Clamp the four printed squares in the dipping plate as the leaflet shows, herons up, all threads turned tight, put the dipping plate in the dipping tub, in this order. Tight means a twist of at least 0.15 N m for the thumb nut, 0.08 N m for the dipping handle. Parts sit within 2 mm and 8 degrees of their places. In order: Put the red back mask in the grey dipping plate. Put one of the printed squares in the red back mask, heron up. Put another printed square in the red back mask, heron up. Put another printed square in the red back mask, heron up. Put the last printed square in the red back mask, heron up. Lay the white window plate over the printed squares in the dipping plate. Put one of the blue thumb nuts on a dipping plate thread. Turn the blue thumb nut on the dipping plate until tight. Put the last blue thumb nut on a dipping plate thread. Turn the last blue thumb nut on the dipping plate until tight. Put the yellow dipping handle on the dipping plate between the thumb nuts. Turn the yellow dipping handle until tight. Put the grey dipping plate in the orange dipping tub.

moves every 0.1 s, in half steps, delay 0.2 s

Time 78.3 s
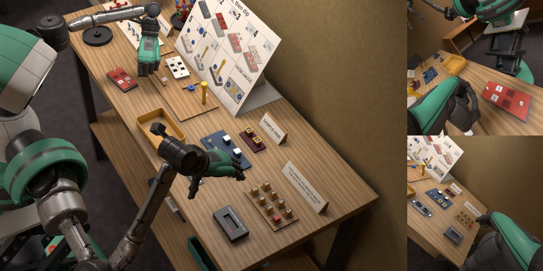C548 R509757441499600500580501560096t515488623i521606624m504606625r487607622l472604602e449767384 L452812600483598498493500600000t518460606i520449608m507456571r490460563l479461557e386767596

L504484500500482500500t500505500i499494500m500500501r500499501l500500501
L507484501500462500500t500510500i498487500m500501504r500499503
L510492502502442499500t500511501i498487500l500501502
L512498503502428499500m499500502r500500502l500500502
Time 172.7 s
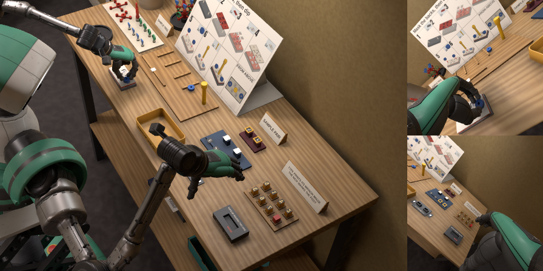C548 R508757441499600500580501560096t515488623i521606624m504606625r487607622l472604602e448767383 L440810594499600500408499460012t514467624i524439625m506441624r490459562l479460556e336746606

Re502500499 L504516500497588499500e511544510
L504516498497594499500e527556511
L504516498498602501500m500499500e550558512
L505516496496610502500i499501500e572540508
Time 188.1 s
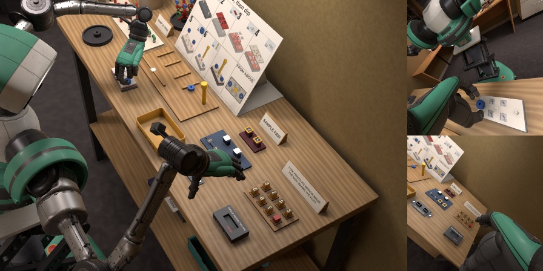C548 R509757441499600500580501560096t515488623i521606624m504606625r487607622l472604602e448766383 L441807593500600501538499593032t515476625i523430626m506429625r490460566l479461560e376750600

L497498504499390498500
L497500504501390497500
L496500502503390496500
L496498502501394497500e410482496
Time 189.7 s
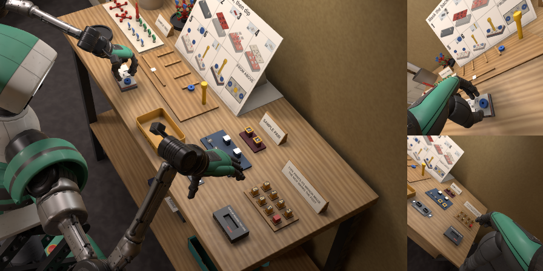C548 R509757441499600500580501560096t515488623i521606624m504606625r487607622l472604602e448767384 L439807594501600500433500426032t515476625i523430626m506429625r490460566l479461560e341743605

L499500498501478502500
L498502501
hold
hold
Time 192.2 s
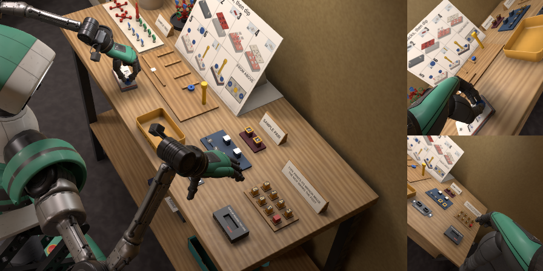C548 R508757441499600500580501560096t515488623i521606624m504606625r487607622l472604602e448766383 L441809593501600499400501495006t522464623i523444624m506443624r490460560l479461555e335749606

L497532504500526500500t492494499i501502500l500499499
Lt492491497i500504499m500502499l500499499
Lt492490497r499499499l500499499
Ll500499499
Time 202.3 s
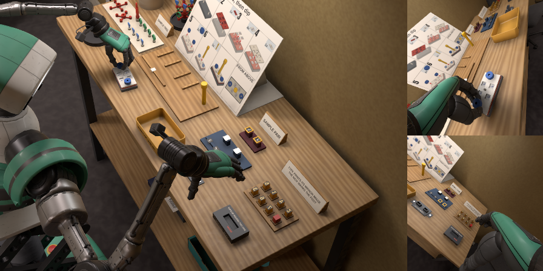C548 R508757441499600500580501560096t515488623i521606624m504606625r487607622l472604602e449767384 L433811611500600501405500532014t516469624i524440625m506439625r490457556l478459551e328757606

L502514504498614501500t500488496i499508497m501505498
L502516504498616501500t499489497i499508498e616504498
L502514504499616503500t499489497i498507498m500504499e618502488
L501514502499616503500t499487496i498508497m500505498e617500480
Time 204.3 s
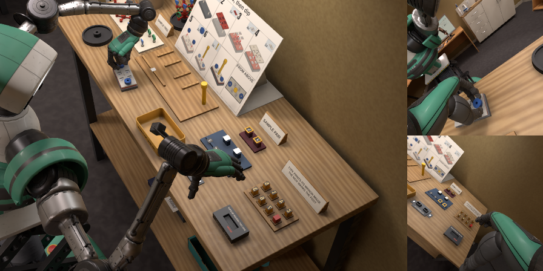C548 R509757442499600500580501560096t515488623i521606624m504606625r487607622l472604602e449767384 L434809612499600500586500552018t516470624i525438626m506437626r490457556l478459551e381751598

L500500500502400499500t500506500i500492500m500493500r500500503l501502502e461504521
L500502504502388499500i499493500r500501504l501502505
L498502505502386499500i499496500r500504505l501502505
L497498504501386497500t499501500r500502505e399516539
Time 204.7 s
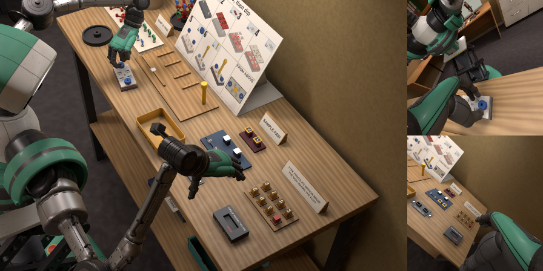C548 R509757441499600500580501560096t515488623i521606624m504606625r487607622l472604602e449767384 L434806611500600501550499587028t516475624i525432625m506432625r490457558l479460552e377748599

L497498504501388497500r500499504l500500502
L497498504501386497500r500499503l500500502
L497498504501386497500r500500502
L497498504501386497500l500500502e388498502
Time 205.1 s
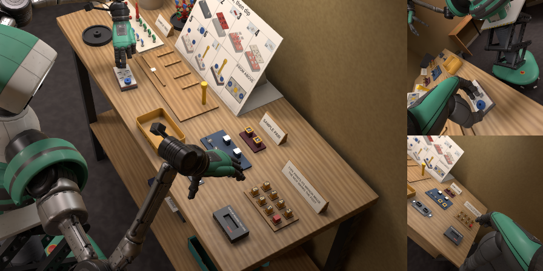C548 R509757441499600500580501560096t515488623i521606624m504606625r487607622l472604602e449767384 L434807612499600501473499596031t515476624i524430625m506430625r490459564l479461557e358751606

L497498504501390497500r500501501
L496498502503394496500
L496500500504400498500e431496486
L497498499504406498500
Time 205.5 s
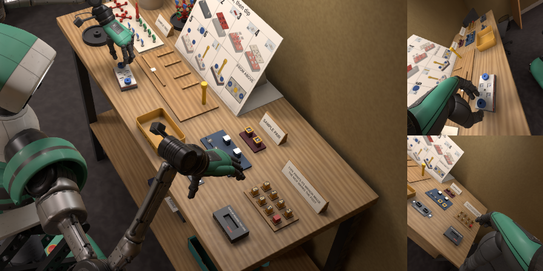C548 R509757441499600500580501560096t515488623i521606624m504606625r487607622l472604602e448766384 L433806613499600500412499548031t515476624i524430625m506430625r490460566l478461559e336750607

L499498498501410497500e470502492
L499498498501410497500e482518500
L497498499502408499500e503520505
L497496499502402499500
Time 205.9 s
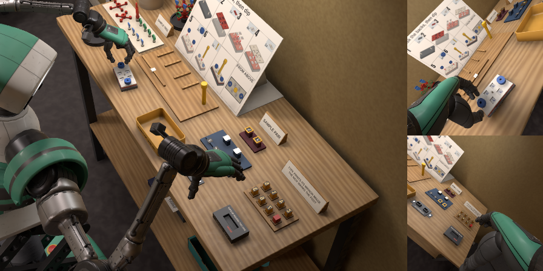C548 R509757441499600500580501560096t515488623i521606624m504606625r487607622l472604602e449767384 L433807613500600500401500484031t515476624i524430625m506430625r490460566l478461559e326750604

L499498498502396499500
L501498497502390499500
L500500496502386499500
L500500496503386501500e610464499
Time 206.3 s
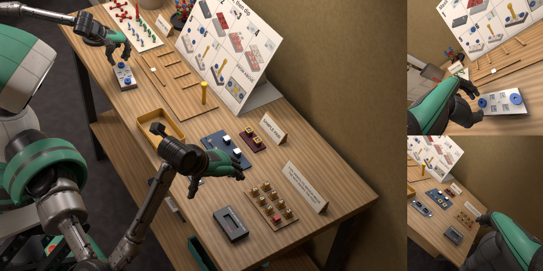C548 R508757441499600500580501560096t515488623i521606624m504606625r487607622l472604602e449767384 L432806612500600500434500425031t515476624i524430625m506430625r490460566l478461559e329751606

L500500496501386502500e615462490
L500500496501386502500
L500500496501386502500e605484479
L502502495501386502500e599492475
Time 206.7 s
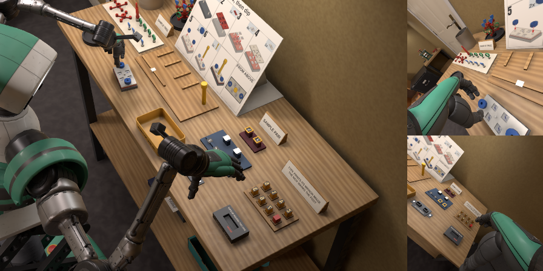C548 R509757441499600500580501560096t515488623i521606624m504606625r487607622l472604602e449767384 L432806612501600500509500400031t515476624i524430625m506430625r490460566l478461559e349744606

L502500495499386503500e591486468
L502500495499408503500e569478467
L501498497501450502500
hold
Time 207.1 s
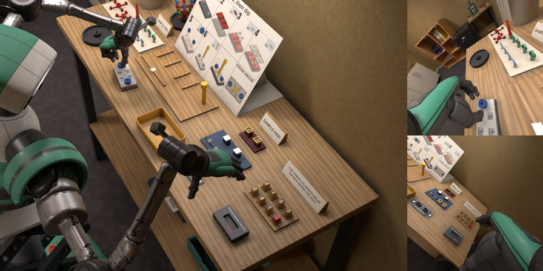C548 R509757441499600500580501560096t515488623i521606624m504606625r487607622l472604602e449767384 L432807611500600500577500437031t515476624i524430625m506430625r490460566l478461559e368742601

hold
hold
L502502504t500495500i500505500m500505500
L503504505497500499500t500490500i500510500
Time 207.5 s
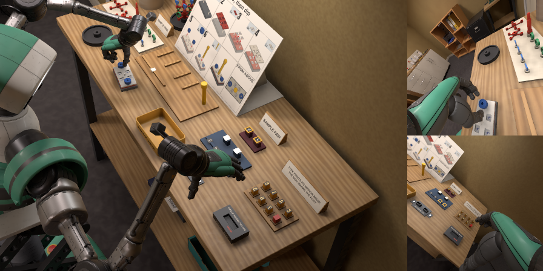C548 R509757441499600500580501560096t515488623i521606624m504606625r487607622l472604602e449767384 L432806611500600501585500447031t515476624i524430625m506430625r490460566l478461559e373740598

L500506504t500496500i500505500m500505500
L499506503t500496500i499505500m500505500
Lt500501500i499501500m500501500
L500502500t501493498i499504499m500503498r500500499l500500499
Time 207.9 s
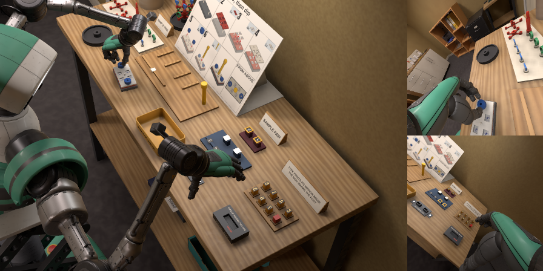C548 R509757441499600500580501560096t515488623i521606624m504606625r487607622l472604602e449767384 L433807612500600499585499447018t515470624i524437625m506435625r490460566l478461559e373740599

L499508498t500499500i500502500m500503500r499500500l501500500
L499514498t500495499i500503499m500503499
L500514500t501486496i499507498m499507498r500499498l500499498
L500516500500508500500t502481493i499509497m499509496r500500497l501500497
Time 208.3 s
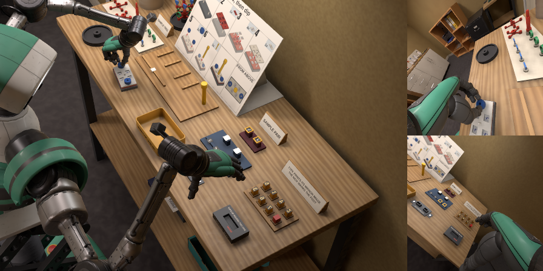C548 R509757441499600500580501560096t515488623i521606624m504606625r487607622l472604602e449767384 L433808612500600500585500447011t515466624i523440625m506439625r490460566l479461559e373741599

L496516502500546500500t502484494l501500497
L495516504498588501500t502488496i499507498m500504498r500500497l501499498e445484515
L494516507498614501500t501491497i499506498m500502499r500500497l500500498e421484520
L494516507498620501500t501493498i499504499m501501500l500500498e409500523
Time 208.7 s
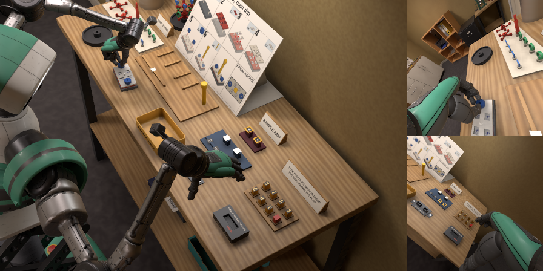C548 R509757441499600500580501560096t515488623i521606624m504606625r487607622l472604602e449767384 L433809611501600500572500431005t515462623i524441625m505444623r490460563l479461556e371741599

L494516507499620503500t501496498i499503499m501499500r500499497l500500498e392528529
L494516507499618503500t501498499i499502499r500499497l500499498
L496516506499620503500t500499500i499501500m500498501e381560519
L496516506499618503500t500497500i500502500m500499501r500499499l500499499
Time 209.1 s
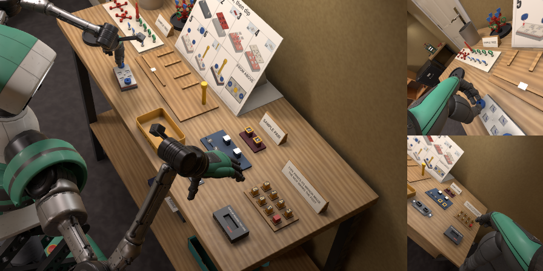C548 R508757441499600500580501560096t515488623i521606624m504606625r487607622l472604602e449767384 L432809612501600500498500400005t516463623i524442624m506443623r490460559l479460554e353740604

L494516507498616501500t500492498i499504499m500502499
L495518504498612501500r500499499l500499499
L495518504499602503500t499494498i499504499m500501499r500499499
L495518504499594503500t499496499i500504499
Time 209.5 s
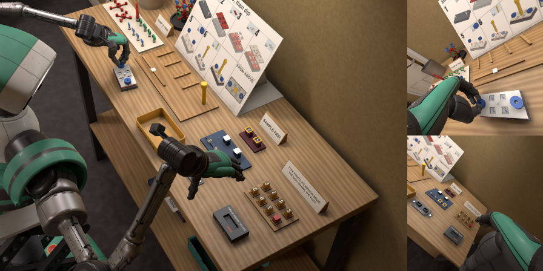C548 R508757441499600500580501560096t515488623i521606624m504606625r487607622l472604602e449767384 L432809613501600499425500434005t517462623i523441625m506443623r490459558l478459552e331750606

L495520504499590503500t499497499i500503499r499499499
L495520504498590501500m500500501l500500499
L496520502498592501500t499498499
L496520502497598504500t499498499e545520512
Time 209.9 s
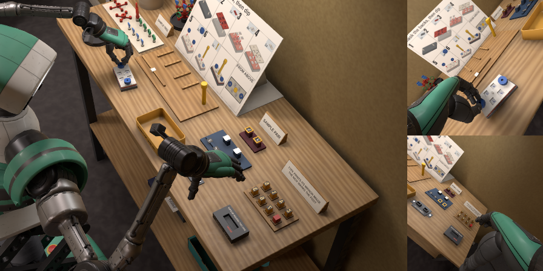C548 R509757441499600500580501560096t515488623i521606624m504606625r487607622l472604602e449767384 L433808613501600500400501494005t517462623i524440624m506443623r490457557l478458551e325755605

L498520501497606504500e571516515
L497520499499612503500
L497520499499618503500t500495499i499505500m500501499
L496520497499620503500i499505499
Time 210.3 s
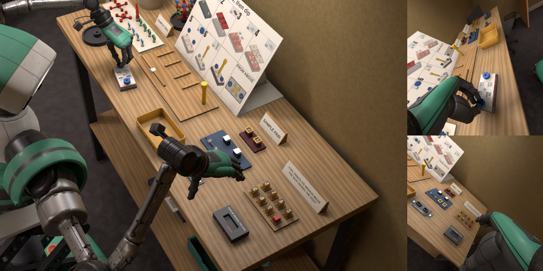C548 R508757441499600500580501560096t515488623i521606624m504606625r487607622l472604602e449767384 L433808613501600500419501559005t516462622i524440624m506443624r489457556l478458551e334757607

L496520497499620503500e617506491
L496520497499620503500t501496498i499503499e617496480
L495520498499620503500t501497499i500502500m500500499e607496474
L495520498499620503500t501498500e592500470
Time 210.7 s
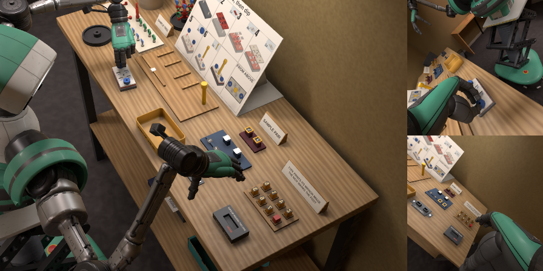C548 R509757441499600500580501560096t515488623i521606624m504606625r487607622l472604602e449767384 L434808612501600500500500600005t515462623i523442624m506443624r489457556l478458551e361758606

L493520499499620503500t501494499i500503500m500501500e572492470
L493518499499598503500t501492498i499504499m500502500e553480477
L494518501497556504500e524486486
Lt501494498i500501499m501500500
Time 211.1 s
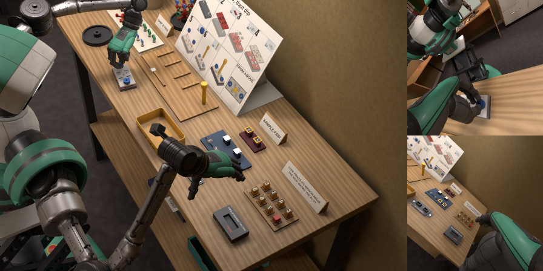C548 R509757441499600500580501560096t515488623i521606624m504606625r487607622l472604602e449767384 L433808611501600500566499575006t515464623i523443624m506443623r489457556l478458551e374756602

Lt501496499i500501500m500499500
Lt501498499i501500500
L496512502t501499500i500499500m500498501r500500501l501500501
L497496504t501504501i500494501m500494501r500500503l501500503e502486495
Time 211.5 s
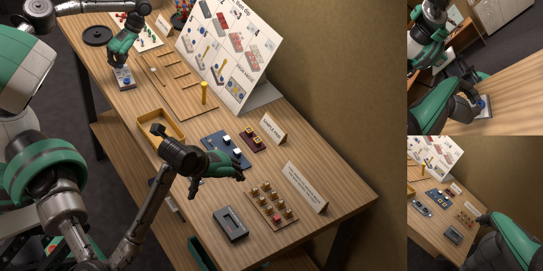C548 R509757441499600500580501560096t515488623i521606624m504606625r487607622l472604602e449767384 L433809611501600500577499564006t515464623i523443624m506443623r489457556l478458551e377753600

L497486504t501510501i501489501m500490501r501503505l501502507e506476493
L499486503500500500500t501512501i500488501m500489501r500501504l500502504
L502494499500480500500t500509501l500501502
L503500501500438500500i500497500r500500502l500500502
